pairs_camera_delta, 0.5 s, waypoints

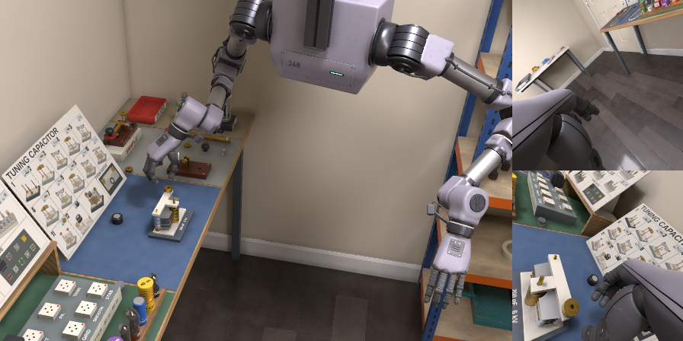R -285 20 1811, -3 83 55, -87 24 -42, 36, tips 15 22 125, 23 72 125, 5 72 126, -11 40 66, -27 38 59. L 447 283 1463, -4 83 56, 43 -49 76, 96, tips 15 12 123, 26 -105 124, 5 -106 125, -16 -106 122, -40 -102 103. Base. Camera 1158, 4 -83 -56

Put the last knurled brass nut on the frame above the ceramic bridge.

R: position x=-66 y=-32 z=+89 rotation rx=-1.0 ry=+31.0 rz=+20.6 grip=+1 thumb thumb_x=+0 thumb_y=+0 thumb_z=+0 index index_x=+0 index_y=+0 index_z=+0 middle middle_x=+0 middle_y=+0 middle_z=+0 ring ring_x=+0 ring_y=+0 ring_z=+0 little little_x=+0 little_y=+0 little_z=+0 | L: position x=+0 y=+0 z=+0 | base forward=+0 left=+0 turn_left=+0.0
